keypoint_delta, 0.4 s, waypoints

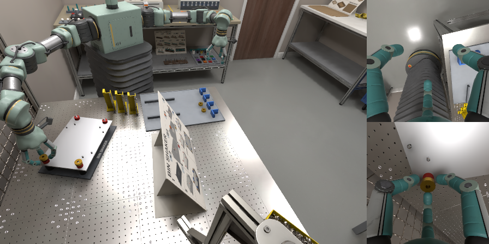R -509 677 481, -1 100 -1, 67 0 -74, 35, tips 0 -25 147, 22 12 146, -22 13 147. L 251 588 1225, 1 100 0, 52 0 -86, 94, tips 0 55 146, 47 -27 147, -47 -27 147. Base. Camera 767, 4 69 72, 100 -6 0

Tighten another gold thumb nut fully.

R498500501482500444525500551t500500500i500500500m500500500 L500500500498500504502500496i501500500m500500499 B500500500
